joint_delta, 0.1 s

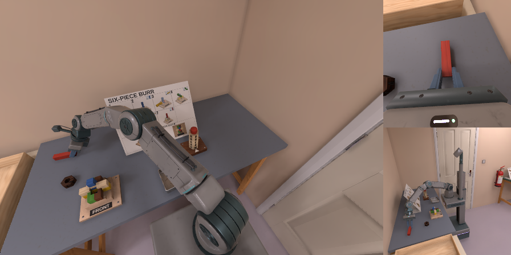R joints -22 64 29 57 7 39 121, 630 523 19, 5 61 -79, 100 -9 0, 23. Torso joints 462. Base. Camera -2 119 635, 65 -27 -71, -39 -92 0

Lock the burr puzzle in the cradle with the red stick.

R498483496500500514507478 B500500500
